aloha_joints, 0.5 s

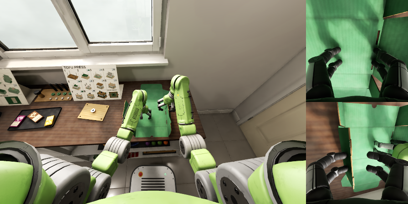R joints -8 0 46 74 120 163 30, 503 -90 135, 0 20 -98, -2 98 20, 43, tips 18 -30 131, 18 29 130, -18 30 130, -18 -31 131. L joints -15 -1 43 58 137 124 63, 508 79 18, 1 0 -100, -2 100 0, 79, tips 19 47 147, 18 -48 147, -18 -48 147, -18 48 147. Torso joints 731. Base. Head 0 54. Camera 100 0 769, 59 0 -81, 0 -100 0
[-0.270, -0.013, 0.747, 1.017, 2.385, 2.168, 1.099, 0.63, 0.019, 0.047, 0.147, 0.018, -0.048, 0.147, -0.018, -0.048, 0.147, -0.018, 0.048, 0.147, -0.133, 0.004, 0.796, 1.296, 2.092, 2.845, 0.519, 0.34, 0.018, -0.030, 0.131, 0.018, 0.029, 0.130, -0.018, 0.030, 0.130, -0.018, -0.031, 0.131, 0.731, 0.000, 0.000, 0.000, -0.001, 0.943]

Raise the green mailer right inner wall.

[-0.268, 0.009, 0.693, 1.011, 2.411, 2.129, 1.119, 0.64, 0.018, 0.047, 0.147, 0.018, -0.050, 0.148, -0.018, -0.050, 0.147, -0.018, 0.044, 0.148, -0.055, -0.105, 1.133, 1.035, 2.067, 2.841, 0.420, 0.34, 0.018, -0.030, 0.131, 0.018, 0.030, 0.130, -0.018, 0.029, 0.130, -0.018, -0.031, 0.131, 0.732, 0.000, 0.000, 0.000, -0.002, 0.943]
